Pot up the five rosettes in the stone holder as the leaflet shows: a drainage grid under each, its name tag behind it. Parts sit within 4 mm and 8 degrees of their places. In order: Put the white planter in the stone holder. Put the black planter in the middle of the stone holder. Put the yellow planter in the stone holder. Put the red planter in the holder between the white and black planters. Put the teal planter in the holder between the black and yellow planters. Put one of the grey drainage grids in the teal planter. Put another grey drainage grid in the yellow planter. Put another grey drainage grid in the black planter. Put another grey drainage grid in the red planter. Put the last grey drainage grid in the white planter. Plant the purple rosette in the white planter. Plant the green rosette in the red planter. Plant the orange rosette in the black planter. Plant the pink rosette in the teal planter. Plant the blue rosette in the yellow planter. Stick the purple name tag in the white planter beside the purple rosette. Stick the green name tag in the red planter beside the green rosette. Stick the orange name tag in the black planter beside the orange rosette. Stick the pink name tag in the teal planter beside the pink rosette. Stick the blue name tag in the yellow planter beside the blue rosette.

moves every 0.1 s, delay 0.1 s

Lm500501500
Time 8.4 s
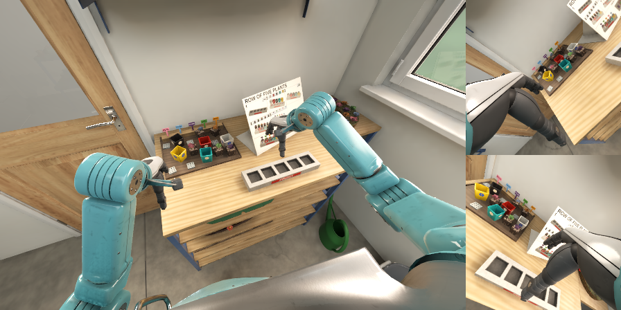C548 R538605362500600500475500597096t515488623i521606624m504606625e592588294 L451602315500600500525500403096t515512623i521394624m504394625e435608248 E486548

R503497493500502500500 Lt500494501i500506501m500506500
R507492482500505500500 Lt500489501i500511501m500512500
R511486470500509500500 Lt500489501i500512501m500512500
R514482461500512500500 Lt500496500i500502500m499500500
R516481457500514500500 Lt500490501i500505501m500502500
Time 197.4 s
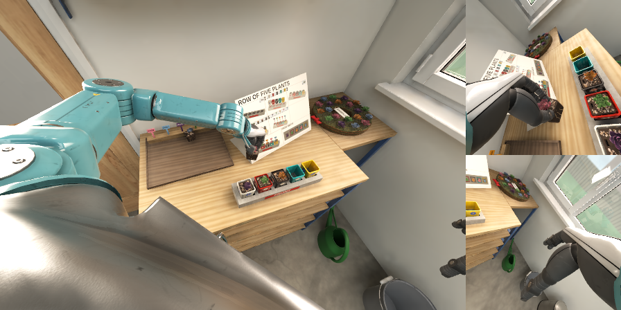C552 R607590266500600500577500564096t515488623i521606624m504606625e613581194 L525622353500600499433499426014t515470624i521439625m504443625e436560337 E532552

L555500487500482500500
L556500487500483500500e567511495
L555500487500484500500e567507489
L555502487501485500500e566505482
L552505487501487500500e562505477
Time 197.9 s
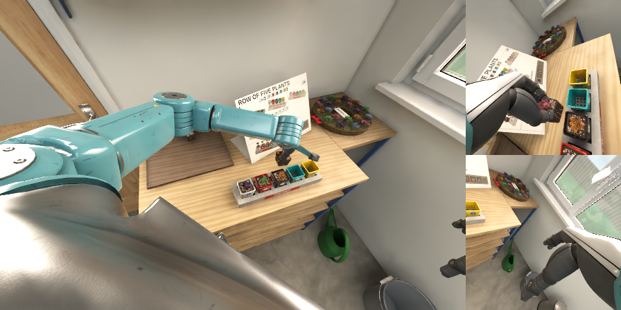C552 R607590266500600500577500564096t515488623i521606624m504606625e613581193 L555622346500600499459499409014t515470624i521439625m504443625e471566332 E532552

L537512491501491500500e544506479
L519517496500495500500
L506515499
L501508500
L501503500501500499500t500492498i499507498
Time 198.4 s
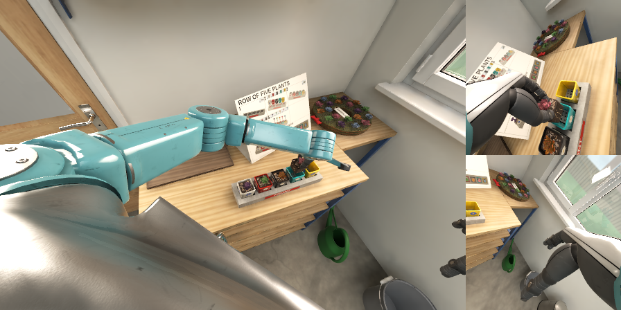C552 R607590266500600500577500564096t515488623i521606624m504606625e613581193 L566628343500600499467499406014t515470624i521439625m504443625e485568325 E532552

hold
hold
hold
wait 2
L499507499
L498515499500501500500
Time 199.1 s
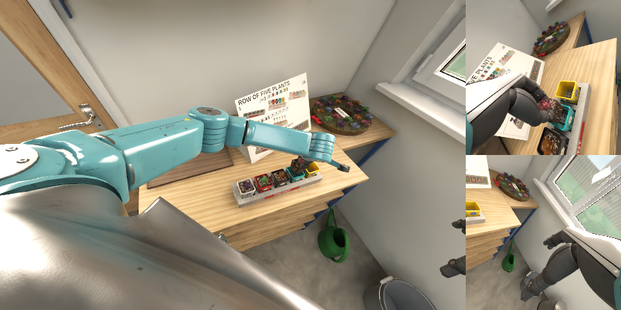C552 R607590266500600500577500564096t515488623i521606624m504606625e613581193 L566629343500600499467500405014t515470624i521439625m504443625e484569325 E532552

L499519499
L500519499
L500518499
L499516499
L500511500
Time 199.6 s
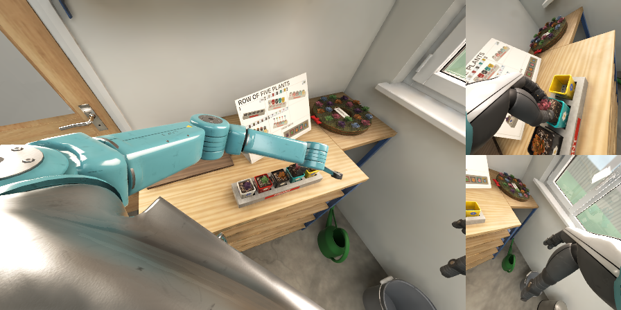C552 R607590266500600500577500564096t515488623i521606624m504606625e613581193 L565639343500600499467499406014t515470624i521439625m504443625e485574322 E532552

L500508500
hold
L500501500
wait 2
Lt500496499i500503499m500502499
Lt500499500i500500501m500501500
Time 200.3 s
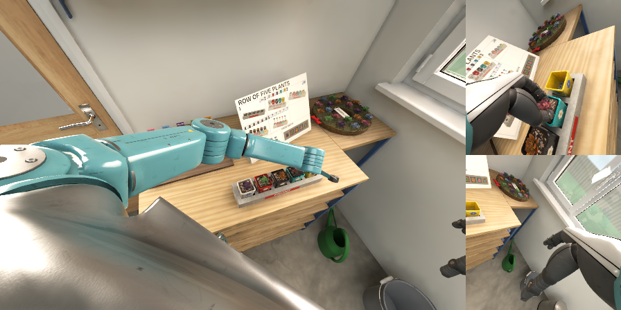C552 R607590266500600500577500564096t515488623i521606624m504606625e613581193 L565642343500600499466500406014t515470624i521439625m504443625e485575321 E532552

Lt500501500i500499500m500499500
Lt500502500i500498500m500498500
Lt500502500m500497500
Lt500503500i500497500m500497500
Lt500509500i500490500m500490500
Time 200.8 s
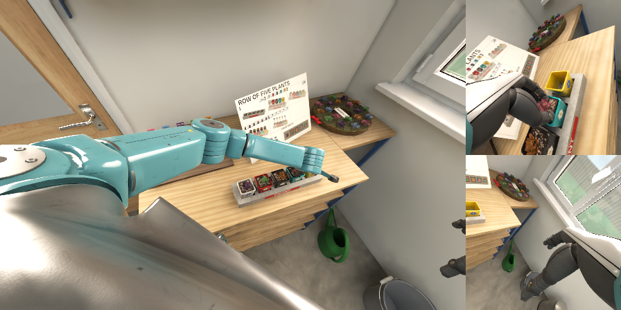C552 R607590266500600500577500564096t515488623i521606624m504606625e613581193 L565642343500600499467500406020t515472624i521436625m503439625e485575321 E532552

Lt500512500i500489500m501488499
Lt500508500i500492500m501485499
Lt500502500i500498500m500493500
Lt500498500m500498501
hold
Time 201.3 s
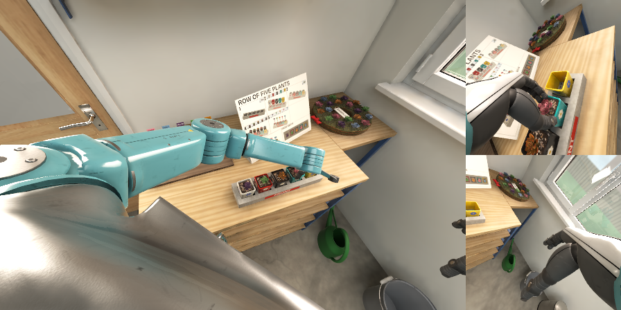C552 R607590266500600500577500564096t515488623i521606624m504606625e613581193 L565642343500600499467500406041t515482624i521426625m504425625e485575321 E532552

L500492500
L500478500m500501500e498489508
L492468503500497500500e491485514
L477466507500492500500e481486518
L462473512500488500500e471491519
